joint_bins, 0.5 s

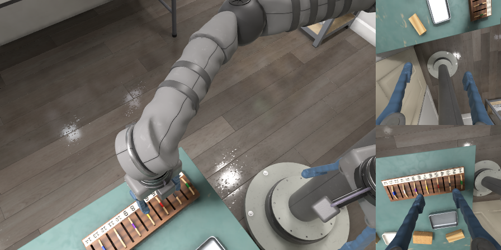R joints 79 17 -77 60 113 -113 154, 664 -125 131, 0 0 -100, -97 -24 0, 70. L joints 108 29 -95 117 -107 104 -138, 412 61 272, 0 0 -100, -20 -98 0, 124. Camera 694 58 774, -22 -44 -87, -91 41 3

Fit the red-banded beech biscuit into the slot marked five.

done
